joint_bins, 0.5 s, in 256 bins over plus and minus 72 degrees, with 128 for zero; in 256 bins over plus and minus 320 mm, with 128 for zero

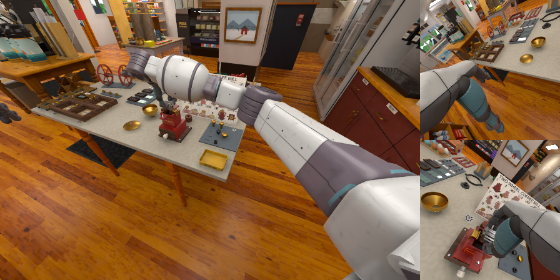R joints 104 18 -71 74 37 -103 88, 917 -74 210, 0 -1 -100, 72 -70 1, 41, tips 21 28 153, 33 90 154, 9 90 154. L joints 91 67 -44 111 61 -89 44, 718 411 335, 1 0 -100, -98 -18 -1, 119, tips 22 14 151, 34 -130 154, 9 -130 154. Torso joints 452. Base. Head -22 44. Camera 207 -31 593, 67 -27 -69, -37 -93 0

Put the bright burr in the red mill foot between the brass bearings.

127 128 128 129 128 128 128 58 128 128 128 128 128 128 128 128 128 128 128 128 128 128 128 128 255 128 128 128 128 128 128 128 128 128 128 128 128 128 128 128
